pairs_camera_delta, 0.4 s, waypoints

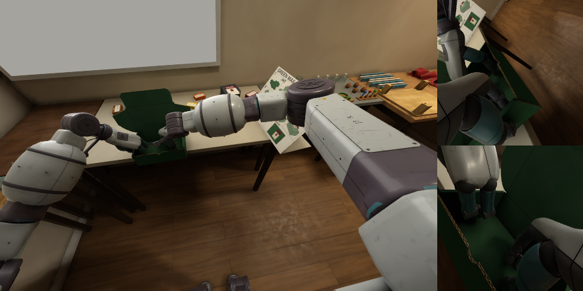R -248 9 772, -1 64 77, -64 -59 49, 22, tips 21 39 152, 30 81 154, 6 81 155. L -411 29 723, -24 39 89, -96 5 -27, 4, tips 21 -55 151, 29 -80 153, 6 -79 153. Base. Head -10 50. Camera 618, 0 -64 -77

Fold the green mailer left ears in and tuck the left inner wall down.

R: position x=+4 y=-37 z=-43 rotation rx=-0.1 ry=+0.2 rz=+0.0 grip=+3 thumb thumb_x=+1 thumb_y=-3 thumb_z=+1 index index_x=+0 index_y=-1 index_z=+1 middle middle_x=+0 middle_y=+0 middle_z=+0 | L: position x=+1 y=+0 z=+2 rotation rx=+0.6 ry=+4.7 rz=-4.0 grip=-4 thumb thumb_x=+3 thumb_y=-24 thumb_z=-11 index index_x=+0 index_y=+13 index_z=-4 middle middle_x=+0 middle_y=+6 middle_z=-2 | base forward=+0 left=+0 turn_left=+0.0
